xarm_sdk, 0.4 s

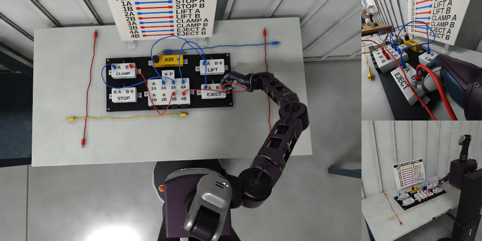R 477 -176 920, -36 61 -70, 87 49 -1, 7, tips 15 25 104, 13 51 106, 6 38 53, -8 36 47, -18 35 43. Base. Camera 194 29 2113, 11 0 -99, -4 -100 -1
arm.set_servo_cartesian([477.3, -175.6, 919.5, -179.2, -45.2, 119.0])
arm.set_gripper_position(71)
arm.move_thumb(15.4, 25.4, 104.3)
arm.move_index(13.1, 51.4, 105.8)
arm.move_middle(5.5, 38.0, 52.9)
arm.move_ring(-8.3, 36.4, 47.1)
arm.move_little(-18.3, 35.0, 42.9)
base.move(0.0, 0.0, 0.0)

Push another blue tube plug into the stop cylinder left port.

arm.set_servo_cartesian([477.4, -175.8, 919.6, -179.2, -45.2, 119.0])
arm.set_gripper_position(148)
arm.move_thumb(13.6, 20.8, 104.3)
arm.move_index(12.6, 58.5, 104.8)
arm.move_middle(5.5, 36.3, 59.7)
arm.move_ring(-8.2, 33.8, 53.6)
arm.move_little(-17.7, 33.2, 46.6)
base.move(0.0, -0.2, 0.0)
